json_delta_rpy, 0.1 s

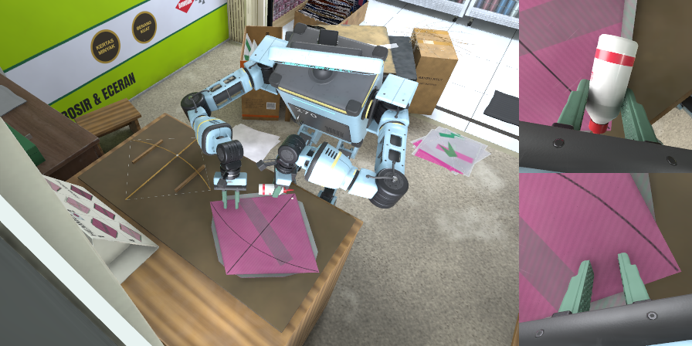R 582 -101 24, 31 18 -93, 51 -86 0, 30. L 469 14 70, 10 -17 -98, -86 -52 0, 36. Base. Camera 1151 362 1034, -56 -34 -75, -53 85 1

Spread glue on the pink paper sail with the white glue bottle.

{"left": {"position": {"x": -1.8, "y": 1.5, "z": 3.4}, "rotation": {"roll": -5.3, "pitch": -2.9, "yaw": 0.1}, "grip": 0.00}}
